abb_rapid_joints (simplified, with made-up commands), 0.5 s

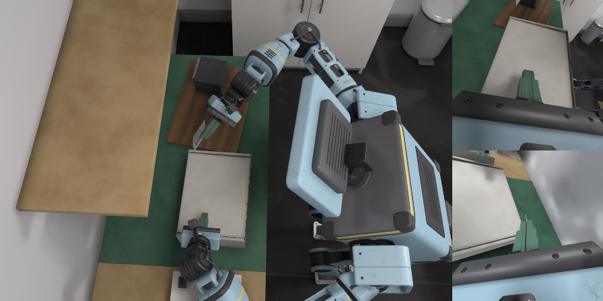R joints 141 60 -88 114 -88 42 -34, 596 -166 232, 59 62 -51, 75 -20 63, 0. L joints 110 38 -54 89 -67 76 -46, 584 98 173, -1 -81 -58, -100 4 -4, 0. Torso joints 253. Base. Camera 450 458 1465, 5 -42 -91, -100 -5 -4
T_ROB_R: MoveAbsJ [140.9,59.9,-88.2,113.7,-88.4,41.7,-34.3], v10, fine, tool0;
T_ROB_R: g_MoveTo 0.2;
T_ROB_L: MoveAbsJ [110.3,38.1,-53.6,88.8,-66.7,75.6,-45.9], v10, fine, tool0;
T_ROB_L: g_MoveTo 0.0;
Set_torso [252.7];
Set_base [0.0,0.0,0.0];

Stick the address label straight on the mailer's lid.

T_ROB_R: MoveAbsJ [113.5,49.7,-66.7,103.5,-44.9,39.6,-91.0], v300, fine, tool0;
T_ROB_R: g_MoveTo 3.0;
T_ROB_L: g_MoveTo 4.0;
Set_base [0.1,-0.2,0.0];
